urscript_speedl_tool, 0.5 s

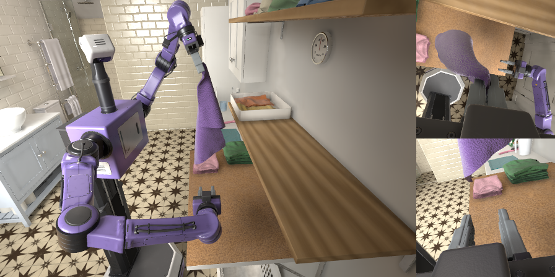R -25 570 634, -2 21 98, 100 0 2, 36. L -34 153 862, 34 91 -23, 5 -26 -96, 7. Base. Camera 1647, -2 47 88, 100 3 0

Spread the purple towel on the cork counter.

speedl(in_tool([0.000, 0.000, 0.000, 0.00, 0.00, 0.00]), a=5) # right
rq_move(159) # right
speedl(in_tool([0.004, -0.001, 0.002, 0.06, 0.06, 0.25]), a=5) # left
rq_move(243) # left
set_base([0.000, 0.000, 0.000])
